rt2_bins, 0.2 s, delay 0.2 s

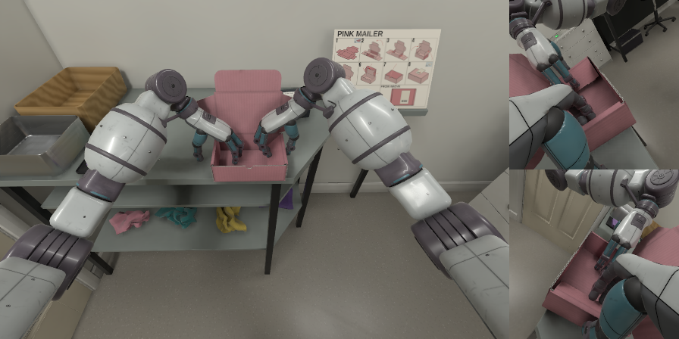R 778 -70 49, 2 -5 -100, 2 100 -5, 39, tips 22 26 153, 30 83 154, 6 88 154. L 772 119 25, 4 4 -100, -1 100 4, 90, tips 21 -3 153, 30 -114 155, 6 -113 155. Base. Head 0 46. Camera 227 1 527, 70 0 -71, 0 -100 0

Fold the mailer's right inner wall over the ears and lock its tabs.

0 128 127 126 117 129 126 188 128 129 128 128 127 128 128 127 128 128 128 128 128 128 128 54 128 128 128 128 128 128 128 128 128 128 128 128 128 128
